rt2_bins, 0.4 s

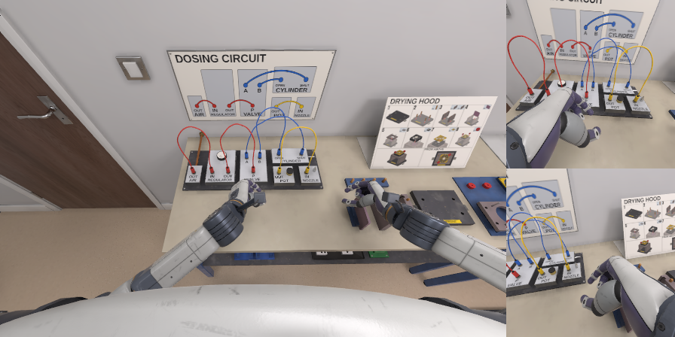R 434 -303 159, 29 58 -76, 90 -42 2, 14, tips 15 27 124, 15 68 125, 6 44 74, -10 40 66, -21 39 60. L 436 -23 157, 24 -59 -77, -94 -34 -3, 14, tips 15 -26 124, 15 -68 125, 6 -43 74, -10 -40 66, -21 -39 60. Base. Head 0 55. Camera 122 0 754, 57 0 -82, 0 -100 0

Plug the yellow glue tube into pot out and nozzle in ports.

1 128 128 128 128 128 128 217 128 128 128 128 128 128 128 128 128 128 128 128 128 128 128 128 128 128 128 128 128 218 128 128 128 128 128 128 128 128 128 128 128 128 128 128 128 128 128 128 128 128
